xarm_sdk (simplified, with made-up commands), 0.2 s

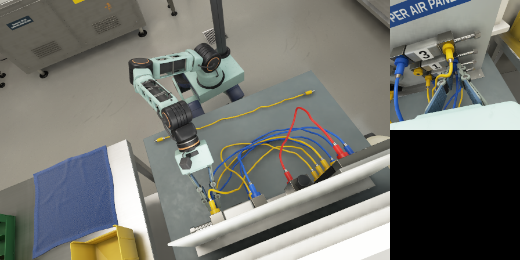R 653 -291 200, 77 -11 -63, -14 -99 0, 13. Camera 803 -270 934, -47 5 -88, 45 87 -19
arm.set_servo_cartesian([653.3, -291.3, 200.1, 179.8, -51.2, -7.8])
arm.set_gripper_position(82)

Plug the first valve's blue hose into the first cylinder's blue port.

arm.set_servo_cartesian([653.2, -291.5, 200.1, 179.8, -51.2, -7.8])
arm.set_gripper_position(0)
